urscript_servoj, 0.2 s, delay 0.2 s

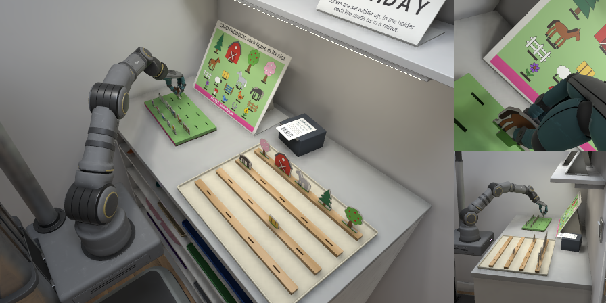R joints -42 43 11 61 -48 57 72, 524 388 77, 9 0 -100, 99 -6 9, 0, tips 13 33 104, 17 43 105, 4 44 105. Torso joints 455. Base. Camera 37 -617 769, 43 59 -68, 80 -59 -1
servoj([-0.7294, 0.7473, 0.1916, 1.0692, -0.8422, 0.9881, 1.2609])
rq_move(255)
set_thumb([0.013, 0.033, 0.104])
set_index([0.017, 0.043, 0.105])
set_middle([0.004, 0.044, 0.105])
set_torso([0.455])
set_base([0.000, 0.000, 0.0000])

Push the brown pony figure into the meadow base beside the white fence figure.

servoj([-0.8263, 0.9594, 0.1911, 0.7426, -0.8410, 1.1138, 1.2319])
set_thumb([0.015, 0.045, 0.099])
set_index([0.017, 0.035, 0.102])
set_middle([0.004, 0.040, 0.103])
